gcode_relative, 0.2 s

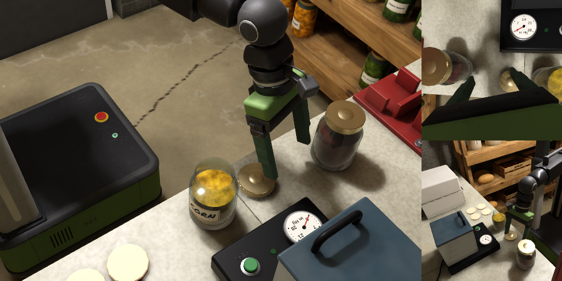R 246 -750 60, 9 -33 -94, -97 -25 0, 90. Camera -189 -1098 759, 38 50 -78, 82 -57 3

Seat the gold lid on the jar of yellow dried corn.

G91 G1 X-1.5 Y0.5 Z-0.1 A0.0 B0.0 C-1.5 S90.0
